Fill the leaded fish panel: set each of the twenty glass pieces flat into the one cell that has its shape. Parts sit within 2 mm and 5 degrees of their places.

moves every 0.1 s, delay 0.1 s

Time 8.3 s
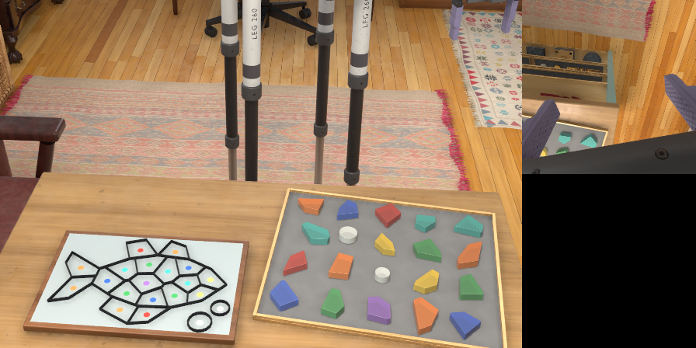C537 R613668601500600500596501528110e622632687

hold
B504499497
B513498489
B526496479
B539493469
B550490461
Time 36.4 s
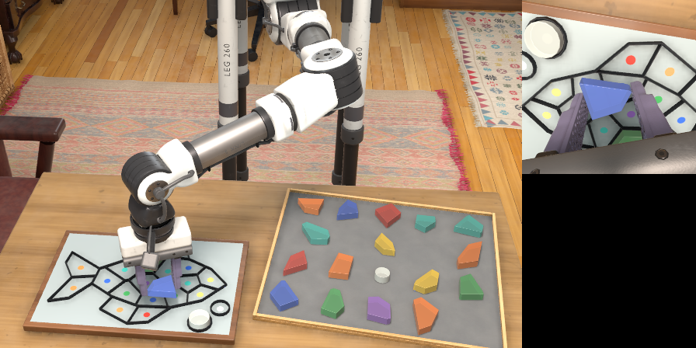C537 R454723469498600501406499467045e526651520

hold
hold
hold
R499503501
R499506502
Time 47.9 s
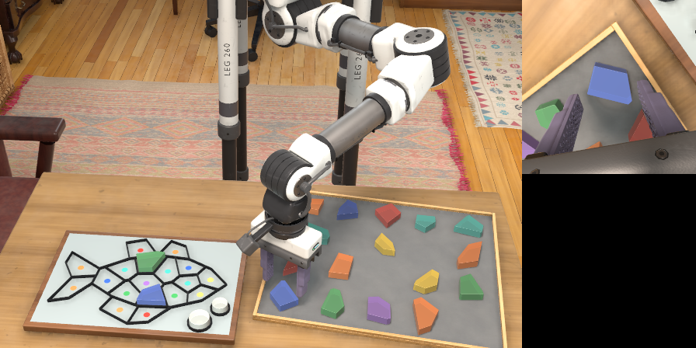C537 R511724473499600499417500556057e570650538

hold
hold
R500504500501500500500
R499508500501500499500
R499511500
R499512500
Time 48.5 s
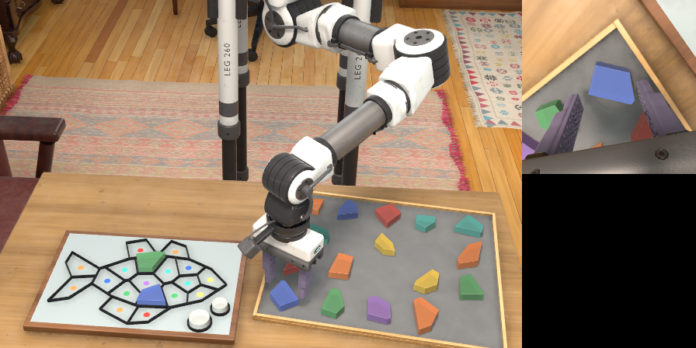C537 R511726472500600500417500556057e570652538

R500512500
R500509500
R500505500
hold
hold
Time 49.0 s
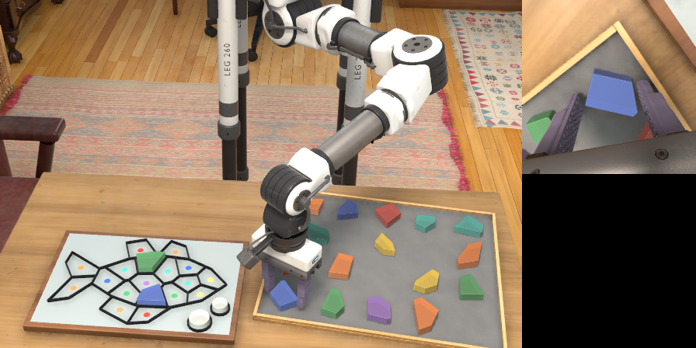C537 R511731472500600500417500556057e569654537

R500500500500500500483
hold
hold
hold
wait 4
R500494500
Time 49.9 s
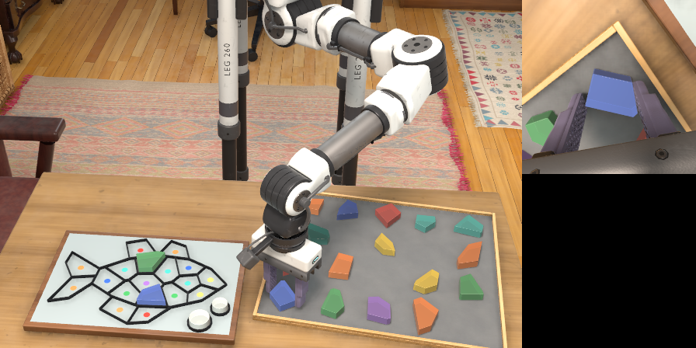C537 R511731472500600500417500556049e569654537

R500487500
R497480500
R491476500500499500500
R479478502500497500500
R467483504500495500500
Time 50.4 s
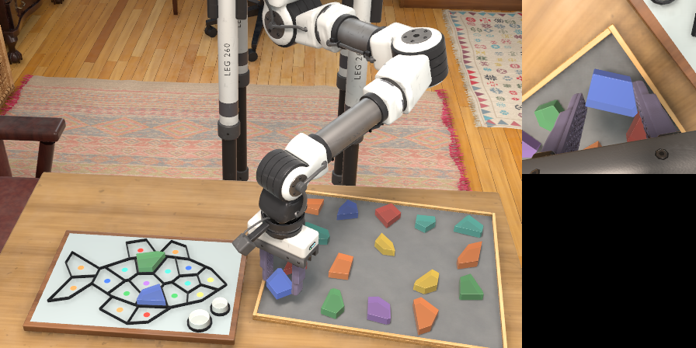C537 R507721473500600500416500555049e568649537

R455489505500493500500
R447493506500492501500
R443496507500491501500
R442498507500491500500
R442500507500491500500
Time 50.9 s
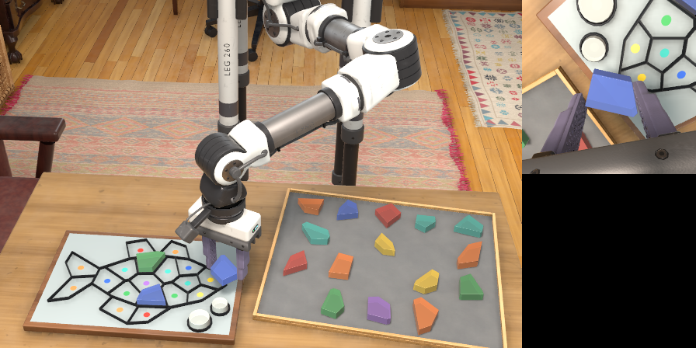C537 R479718476500600501409500542049e551647528

R442502507500491501500
R442504507500491501500
R442505507500491501500
R443506507499492500500
R447507507499492500500
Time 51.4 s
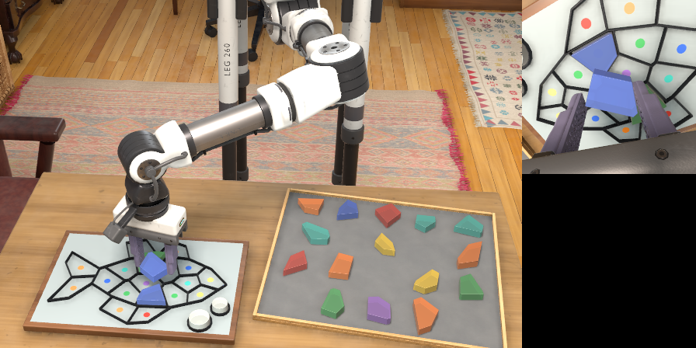C537 R448720479499600501404499526049e527649521

R456507506499493501500
R466506504500495501500
R478504502500497500500
R488502501500498500500
R496501501
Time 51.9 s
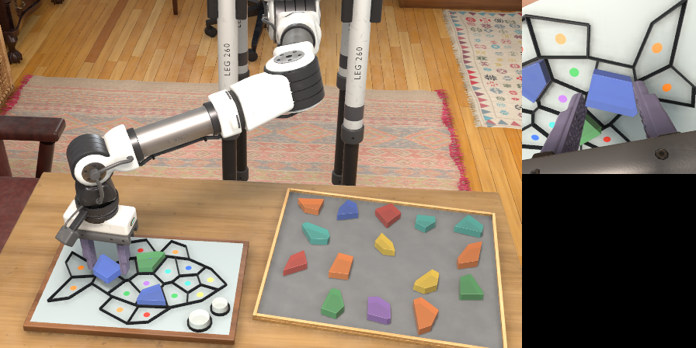C537 R432723481499600501402499518049e512652520

R499500500
hold
hold
R500503501
R501507502
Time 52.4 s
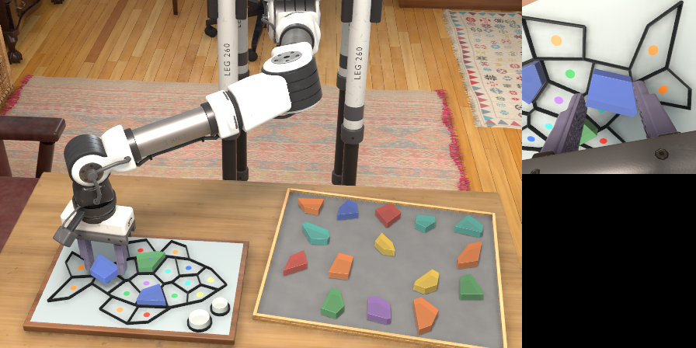C537 R432723481499600501402499518049e512652520

R501510502
R500510501
R500509500
R500507500
R500505500
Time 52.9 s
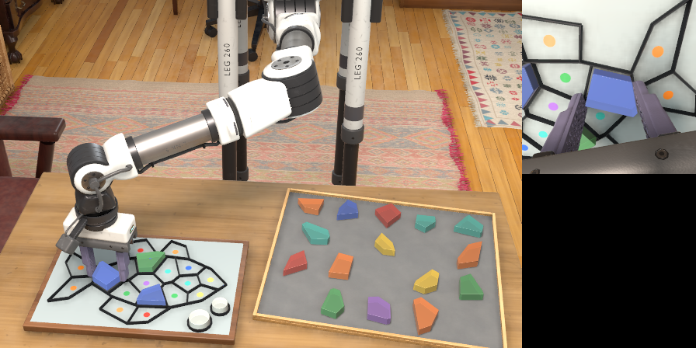C537 R432728481499600501402499518049e512654519

R500503500
hold
hold
R500501500500500500510
R500501500500500500505
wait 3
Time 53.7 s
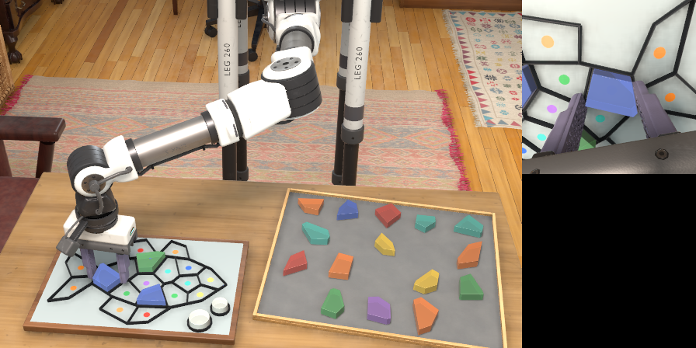C537 R432729481499600501402499518054e512655519

hold
R500496500
R500490500
R502485500
R505482502
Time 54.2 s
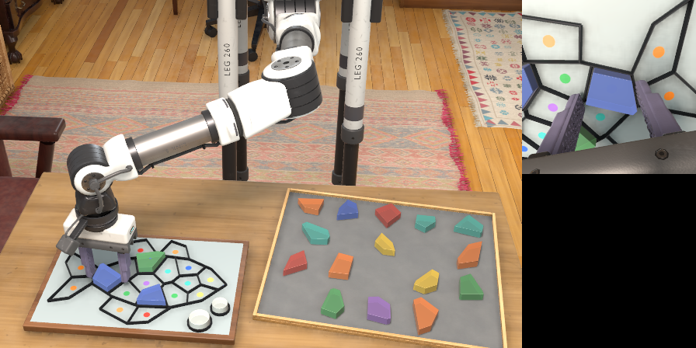C537 R432726481499600501402499518054e513653520

R514484505500502500497
R527490509500504500500e530494501
R540495514500506500500
R550497517500507500500
R556497519501507500500
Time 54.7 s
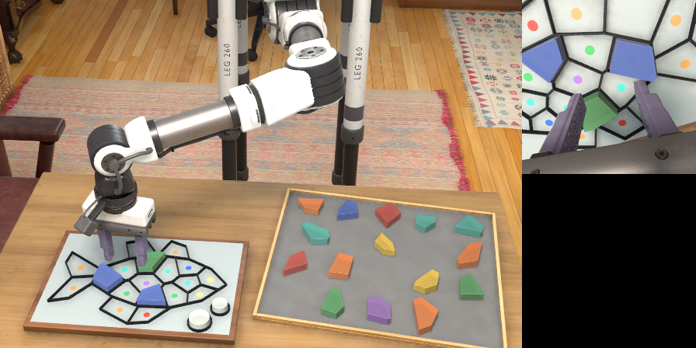C537 R446721486499600500403499524051e531648522

R559498521501508500500
R560499521501508500500
R560500521500508500500
R559500521501508499500
R559500521501508499500
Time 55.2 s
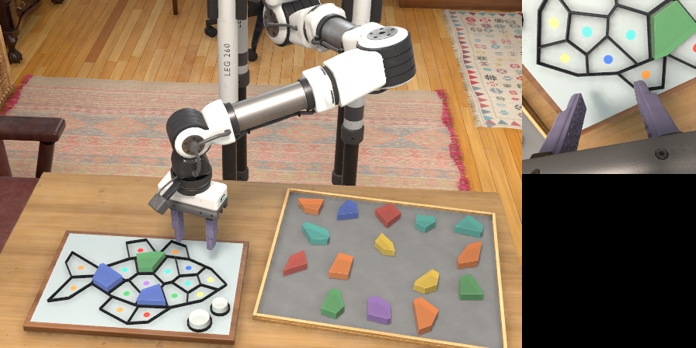C537 R477720497499600500407499538051e561644533

R559500520501508500500
R559500520500508500500
R559500520500508499500
R559500521501508499500e542501547
R559501521501508500500
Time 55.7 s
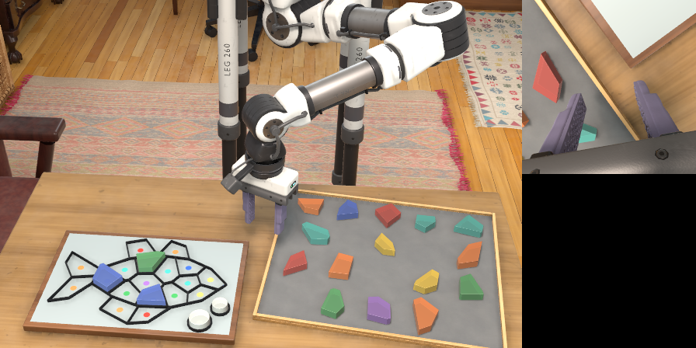C537 R508720509500600499414500551051e586642556

R559502520501508500500
R559503520500508499500
R559504521500508499500
R558505521500508500500
R556506519501507500500
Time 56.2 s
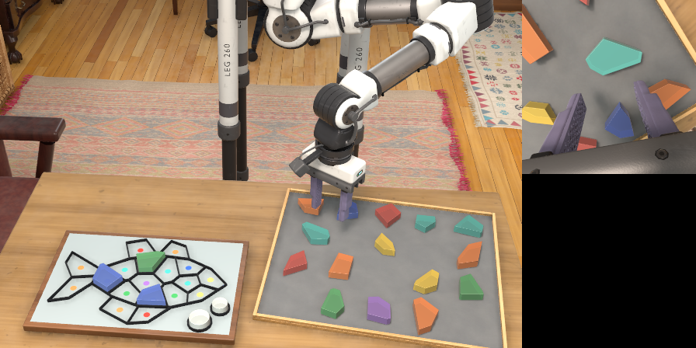C537 R539721520500600499423500563051e601643586

R549507517501507499500
R540506514500506499500
R529505510500504500500
R517503506
R508502503
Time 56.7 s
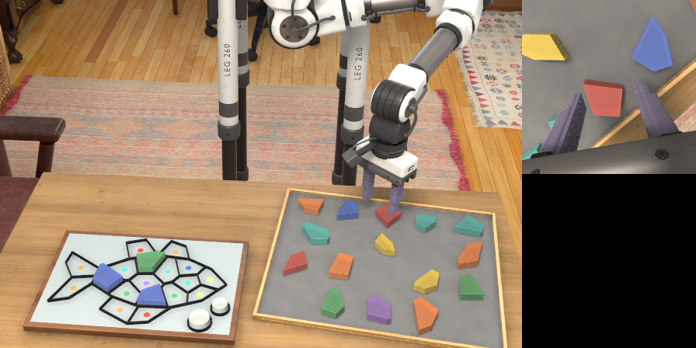C537 R560724528499600500430500571051e604645604

R503501501500500499500
hold
hold
R499504499
R499508498500499500500
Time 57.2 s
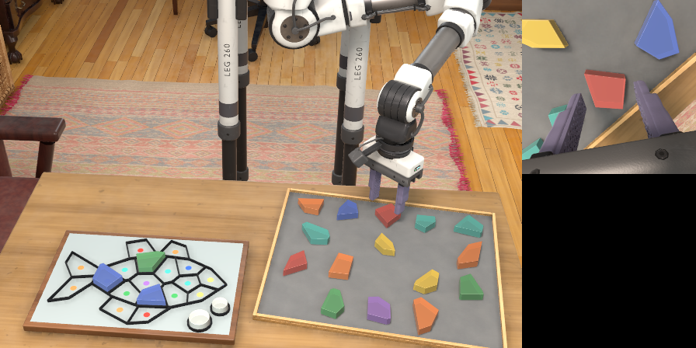C537 R561725528500600500430500571051e604645604

R499510498
R499511499
R500511499
R500509499
R500505500
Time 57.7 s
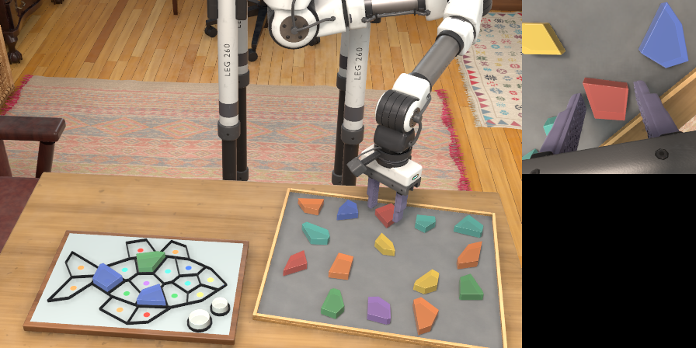C537 R561730527500600500429500570051e605648602

hold
hold
R500500500500500500483
hold
hold
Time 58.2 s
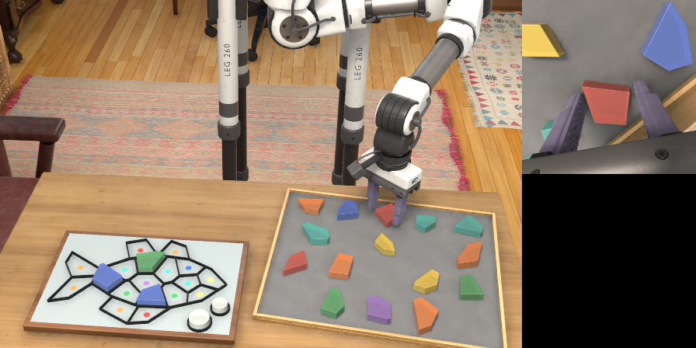C537 R561731527500600500429500570050e605648602

hold
hold
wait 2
R500500500501500500490
hold
hold
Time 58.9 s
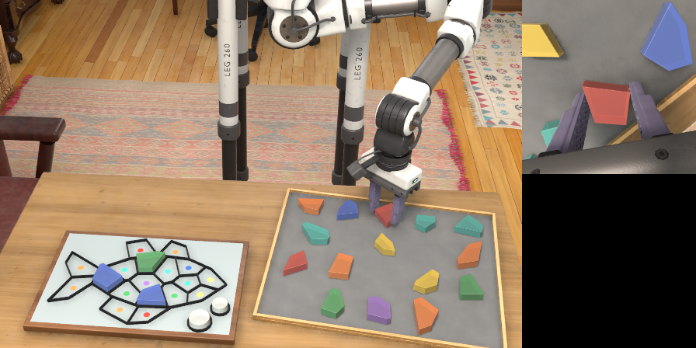C537 R561731527500600501429499570042e605648602

hold
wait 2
R500494500
R499487500500499500500
R496481499500498500500
R490478498500497500500
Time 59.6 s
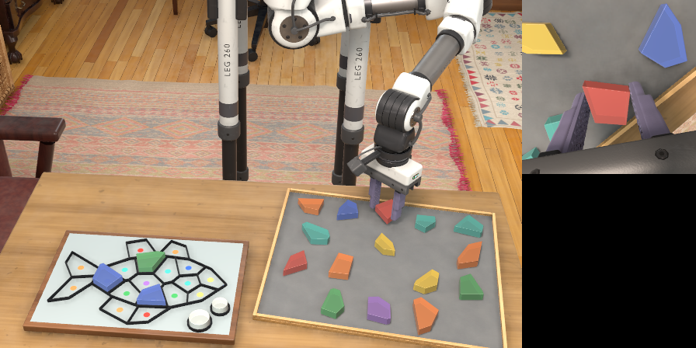C537 R560726527500600500428500569042e604645602

R477480495500493500500
R463484491500488500500
R449489487500483500500
R440493486500480500500
R435496485500479500500
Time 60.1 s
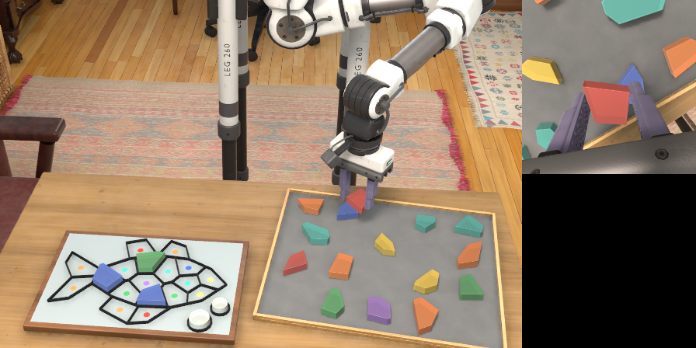C537 R539719522500600501414500550042e599639585

R434498485499478501500e474497440
R434500485499478501500e470500441
R434500485500478501500
R434500485500478500500
R434500485500478500500
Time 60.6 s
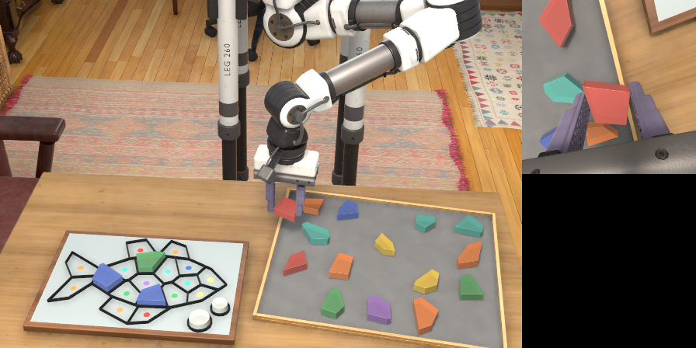C537 R504718514500600501401500513042e582638553

R434501485499478500500
R434502485499478501500
R434504485500478501500
R434505485500478501500
R436506485500479500500
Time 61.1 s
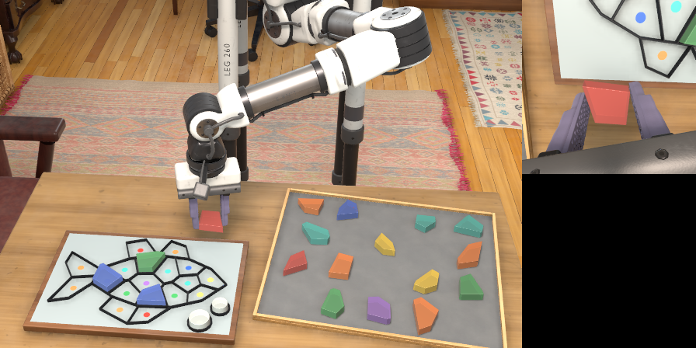C537 R469720505499600501404500473042e552639530

R440506486499480500500
R450507488499483500500
R461506491499487501500
R476504494499491501500
R488502496500495501500
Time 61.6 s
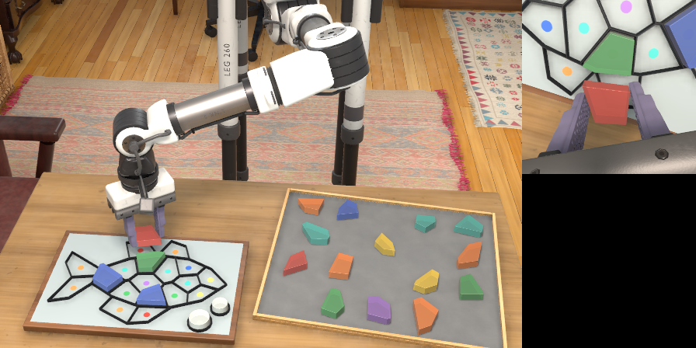C537 R445723500499600500415499447042e530643523

R496501498500498500500
hold
R500500500
hold
R500500500
R500503500
R500506500500501501500
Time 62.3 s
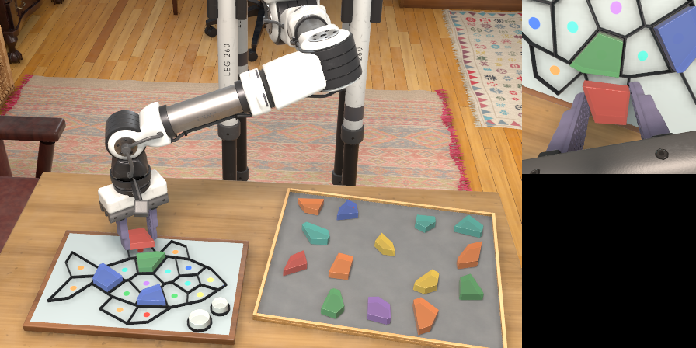C537 R444723499499600500416499446042e528643522

R500509500
R500509500
R500508500
R500506500
R500504500
